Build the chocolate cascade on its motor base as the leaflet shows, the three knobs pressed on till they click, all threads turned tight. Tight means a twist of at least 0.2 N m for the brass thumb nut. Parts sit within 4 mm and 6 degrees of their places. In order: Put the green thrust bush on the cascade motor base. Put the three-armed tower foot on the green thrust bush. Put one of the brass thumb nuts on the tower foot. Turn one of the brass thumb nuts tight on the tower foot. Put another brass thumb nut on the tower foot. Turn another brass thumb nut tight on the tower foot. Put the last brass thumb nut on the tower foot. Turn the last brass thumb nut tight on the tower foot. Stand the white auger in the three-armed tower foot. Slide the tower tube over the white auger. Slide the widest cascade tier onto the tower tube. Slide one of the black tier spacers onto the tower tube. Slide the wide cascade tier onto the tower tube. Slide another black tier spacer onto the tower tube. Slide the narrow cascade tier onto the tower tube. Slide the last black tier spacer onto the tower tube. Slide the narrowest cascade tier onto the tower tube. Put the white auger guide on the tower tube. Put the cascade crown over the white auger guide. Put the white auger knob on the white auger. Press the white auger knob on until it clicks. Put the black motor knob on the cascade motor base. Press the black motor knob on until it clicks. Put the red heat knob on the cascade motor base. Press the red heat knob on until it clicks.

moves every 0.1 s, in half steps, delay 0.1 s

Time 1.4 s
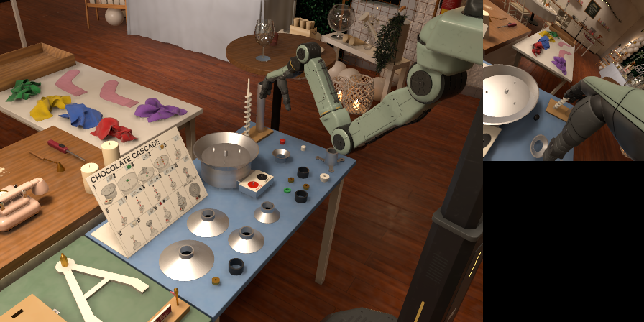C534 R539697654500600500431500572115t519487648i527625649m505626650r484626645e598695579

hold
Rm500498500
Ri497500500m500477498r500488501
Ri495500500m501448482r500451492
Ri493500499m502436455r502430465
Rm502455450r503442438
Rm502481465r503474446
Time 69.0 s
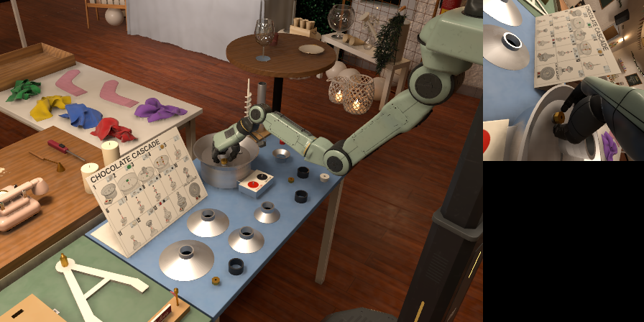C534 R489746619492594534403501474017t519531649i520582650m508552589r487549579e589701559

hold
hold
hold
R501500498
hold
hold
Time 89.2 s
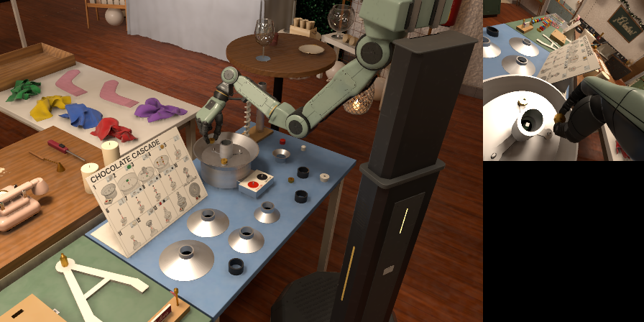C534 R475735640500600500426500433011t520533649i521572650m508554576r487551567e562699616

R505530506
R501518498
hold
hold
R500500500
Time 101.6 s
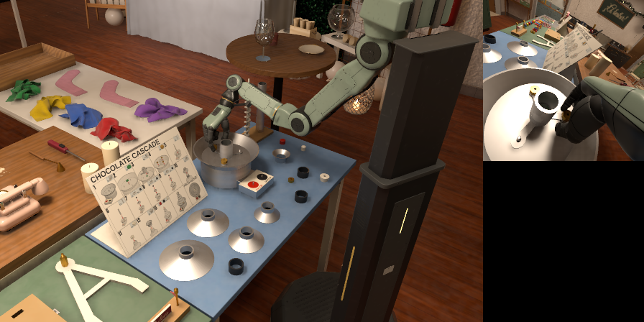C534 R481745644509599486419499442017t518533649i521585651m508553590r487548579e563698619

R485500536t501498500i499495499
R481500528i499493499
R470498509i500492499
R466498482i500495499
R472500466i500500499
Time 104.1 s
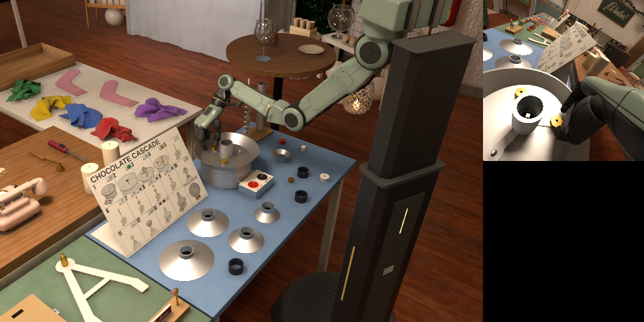C534 R476745642509599487419500442021t515527649i520581650m508553590r487548579e560697619

R521502473t507505500
R531502490t506508499
R533500515t503506499
R528500534t499501500
R506500533t498499500
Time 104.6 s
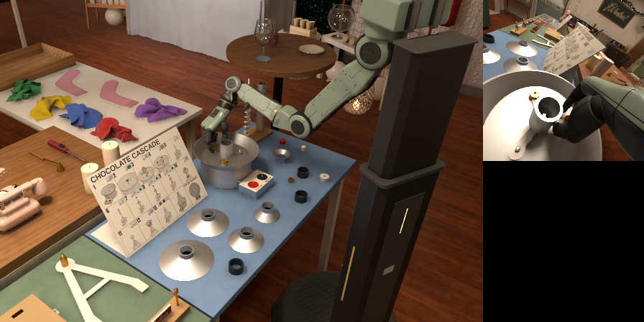C534 R483745642509599486419499442015t522533648i520581650m508553590r487548579e565700617

R481500524t498498500
R475500529
R484500538i498494499
R482500529
R470498509i500492499
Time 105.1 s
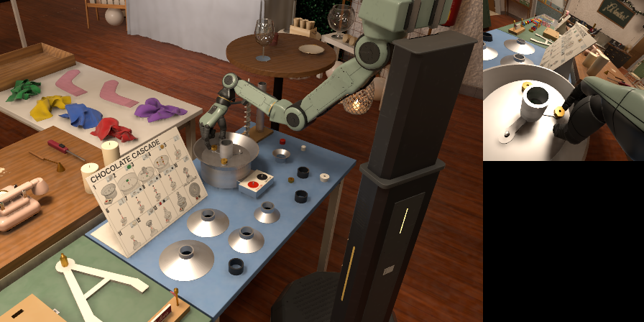C534 R478745649509599486419499442018t520531648i520583650m508553590r487548579e560695623

R466498482
R470500465i500499500
R494502467i500502500
R519500476
R525500474
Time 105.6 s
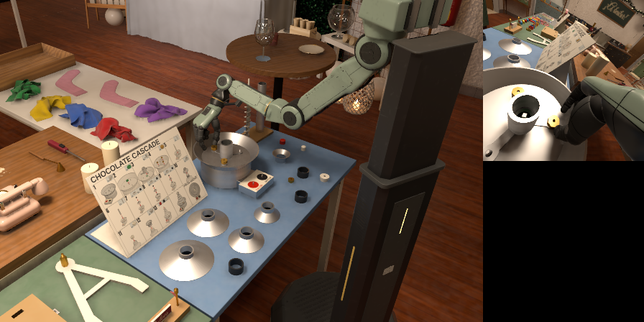C534 R473745644509599487419500442019t516529648i520580650m508553590r487548579e557694621

R518502466t506504500
R521502473t506506500
R531502490t506508500
R533500515
R528500534t499500500
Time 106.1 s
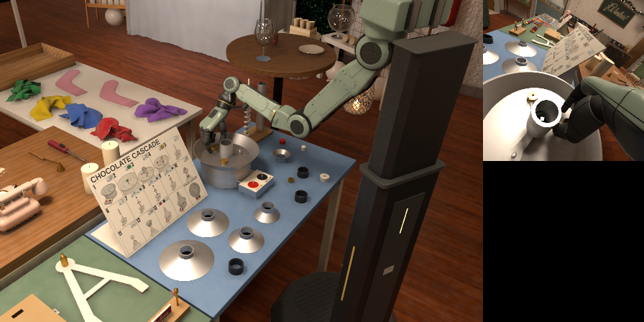C534 R481745640509599487419500442015t522533649i520581650m508553590r487548579e565701616

R506500533
R481500524t498498500
R475500529
R484500538i498494500
R482500529
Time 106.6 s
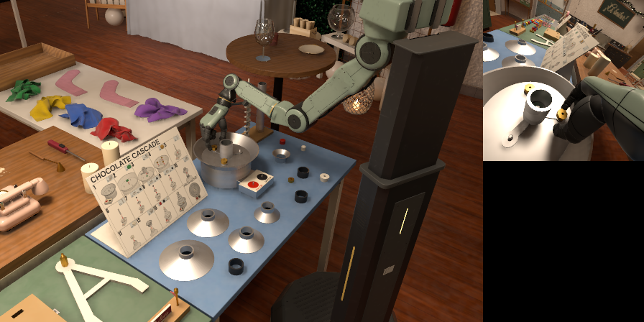C534 R479745647510599486419500442019t520531649i520587651m508553590r487548579e561696622

R470498509i500491499
R465498481i500495499
R470498465i500500499
R494502467i500502500
R520502477
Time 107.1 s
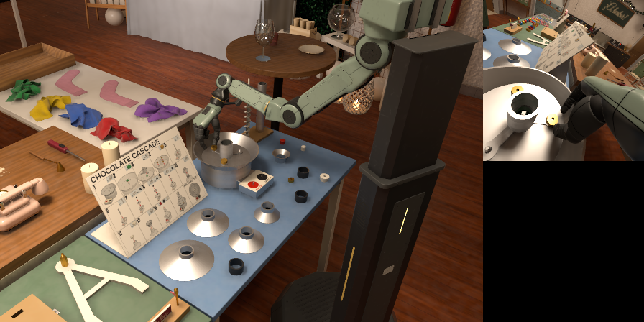C534 R473745644510599487419500442018t517529649i520580650m508553590r487548579e557694621

R525502474t503503500
R516502465t506504500
R521502473
R531502490t506508499
R533500515t503506499
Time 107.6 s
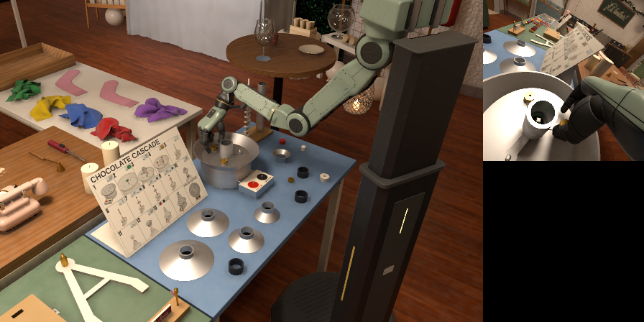C534 R479745639509599487419500442017t520530649i521580650m508553590r487548579e562699617

R528500534t499501500
R506500533t498499500
R483500522t498498500
R477500516
R487500513i498496499
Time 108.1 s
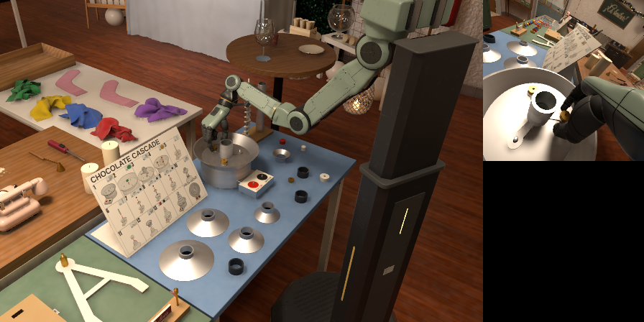C534 R481745644509599486419499441018t520532649i521585651m508553590r487548579e563699619

R498500511i499495499
Ri499495499
Ri500493499
R501500513501504498500
R498500528501506498500i501491498
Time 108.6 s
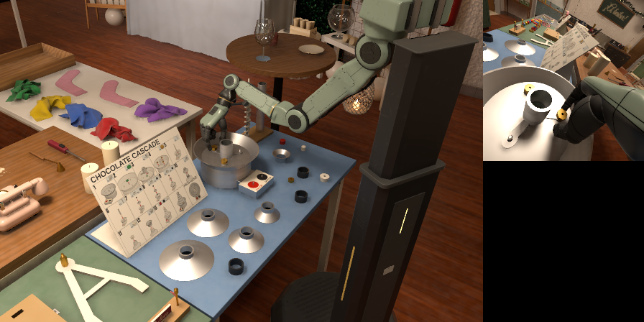C534 R480745646510599486418500442019t520531649i519586651m508553590r487548579e562697621

R485500526501506498500i501490498
R469500510i501488498
R466500486i500493499
R471498468i500502500
R495500465i499505501
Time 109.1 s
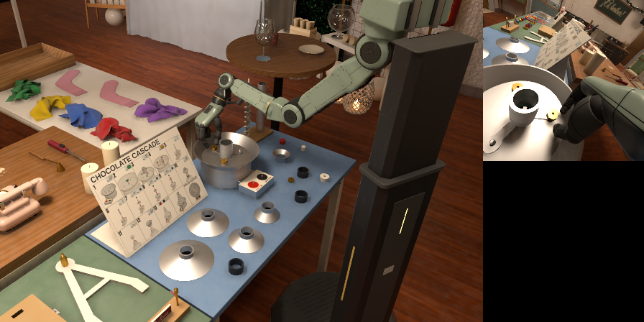C534 R473746647510598486417501445014t520531649i521575649m508553590r487548579e558694623

R517500475i499505501
R522502474
R516502465t507503500
R520502470t510505500
R533500486t508509499i500501500
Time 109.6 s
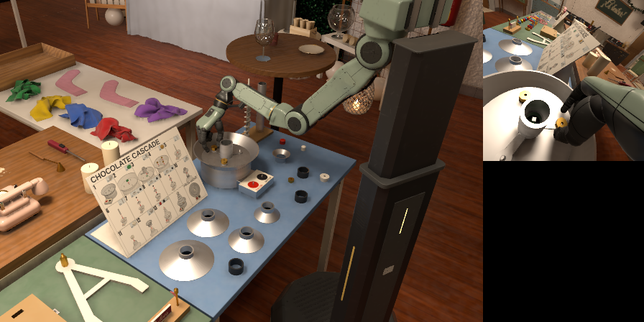C534 R477746639510599487417501445020t519527649i520580650m508553590r487548579e562699616

R535500512
R528500534t499501500
R508500534t498498501
R483500525
R476500527
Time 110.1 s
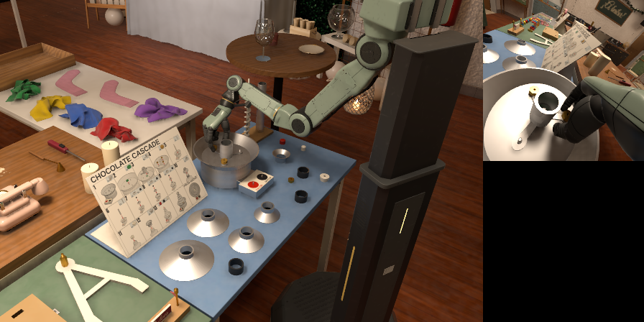C534 R482746643510598486417500444017t521532649i521584650m508553590r487548579e565700618

R483500539i498496500
R479500534i498494499
R469500513i499492499
R465498484i500496499
R470498465i500500499
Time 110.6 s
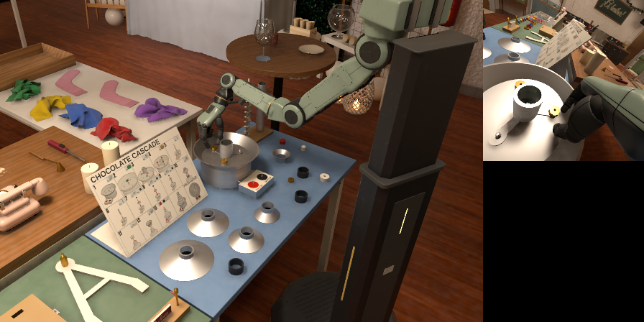C534 R474746648510598486417501445016t520531649i520580650m508553590r487548579e558694623

R493500464i500501500
R517500478
R522500474
R516502465t506504499
R520502470t509505499
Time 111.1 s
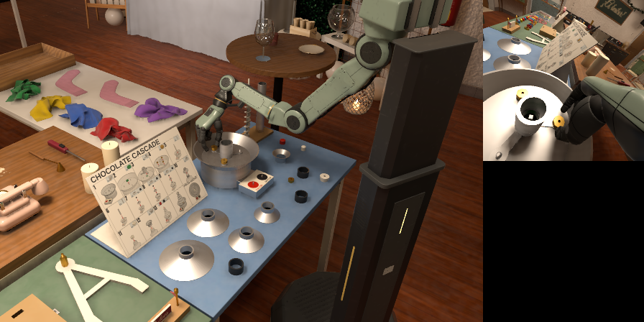C534 R476745641510599487417501445023t514525649i520581650m508553590r487548579e561698618

R532502485t509509499
R535500512t505508499
R529500532t499501500
R508500534
R483500525t497497501
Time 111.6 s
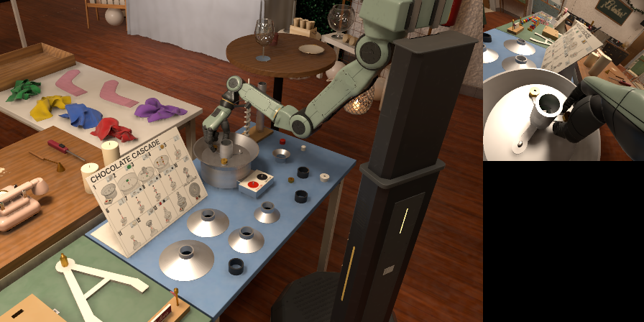C534 R483746643510599486417500444016t521533648i521583651m508553590r487548579e565700618

R477500530
R484498538t499499500i499496499
R480498533i499494499
R469500513i500492499
R465498484
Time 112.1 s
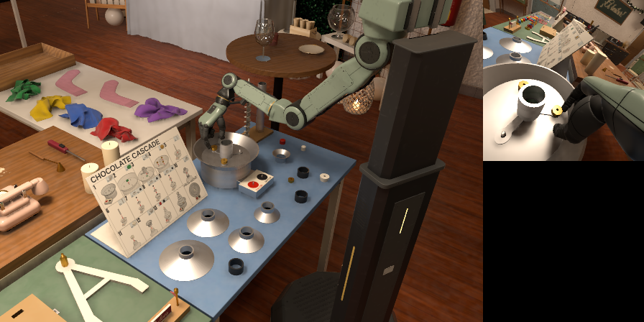C534 R476746649510598486417501444016t520531649i520581650m508553590r487548579e559694623

R470498465i500499500
R494500467i500502500
R519500476
R522502474
R515502467t506504500
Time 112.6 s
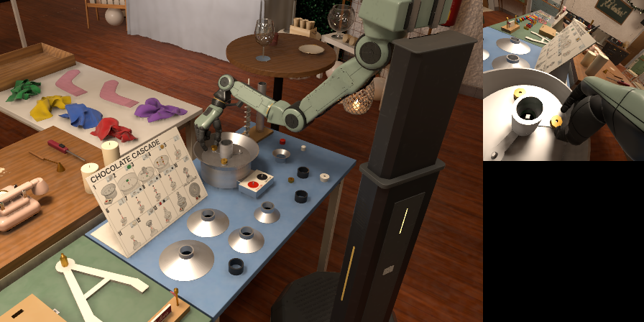C534 R475746642510599487417501445020t513527648i520581650m508553590r487548579e560697619

R520500470t509505500
R532502485t509509500
R522500507t505508499
R500500522t499501500
R491500520
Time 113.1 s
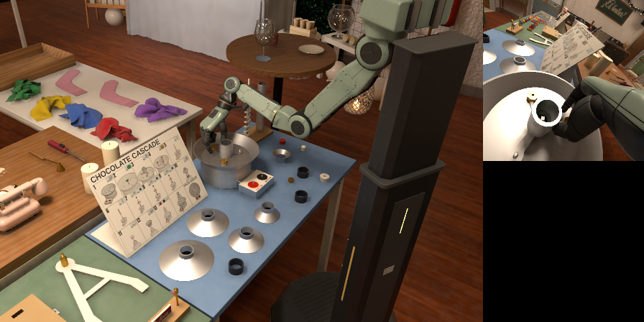C534 R480746641510599487417501444014t523534648i520581650m508553590r487548579e563700617

Rt497497500
hold
hold
hold
hold
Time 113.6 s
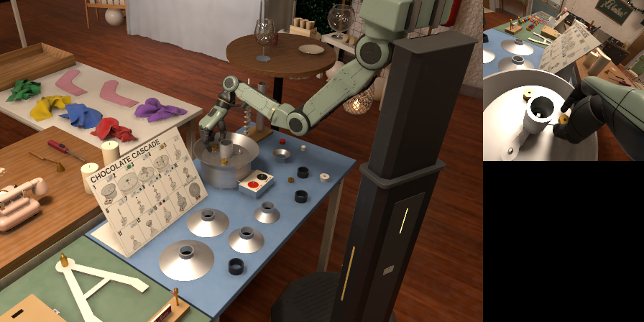C534 R479746642510599486417501445017t520531649i520581650m508553590r487548579e563699618

hold
R499500502
R502500501
R502500501
hold
